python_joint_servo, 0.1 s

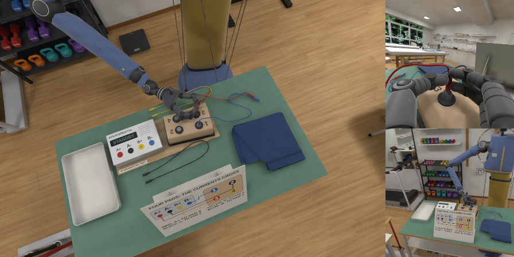R joints 38 59 -93 105 30 19 137, 662 -142 148, 56 83 0, 83 -56 9, 1, tips 0 -14 159, 15 7 161, -15 11 161. Torso joints 932. Base. Camera 1032 -166 1047, -30 0 -95, 9 100 -3
arm.servo_j([0.655, 1.027, -1.622, 1.831, 0.528, 0.339, 2.387])
arm.gripper.move(0.001)
arm.move_thumb(0.000, -0.014, 0.159)
arm.move_index(0.015, 0.007, 0.161)
arm.move_middle(-0.015, 0.011, 0.161)
torso.move(0.932)
base.move(0.000, 0.000, 0.000)

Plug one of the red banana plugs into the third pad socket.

arm.servo_j([0.649, 1.023, -1.620, 1.823, 0.527, 0.343, 2.388])
arm.gripper.move(0.000)
arm.move_thumb(0.000, 0.003, 0.148)
arm.move_index(0.015, -0.008, 0.151)
arm.move_middle(-0.015, -0.004, 0.152)
